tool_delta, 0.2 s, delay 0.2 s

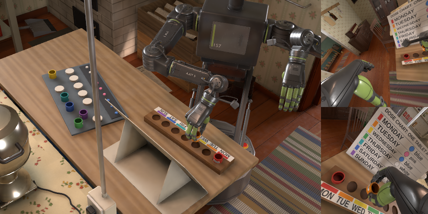R 192 1169 1144, -1 100 1, -72 0 -69, 27, tips 15 26 124, 24 67 125, 6 70 125, -10 43 56, -22 42 51. L 493 977 1163, 0 100 0, 26 0 96, 96, tips 15 12 123, 21 -106 124, 4 -106 125, -13 -107 122, -28 -104 102. Base. Camera 1262, 3 67 74, 100 -4 0

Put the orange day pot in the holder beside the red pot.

R553491518500500497485t502518495i498490498m500491497r500500500l501499501 L500500500500500500500 B500500500
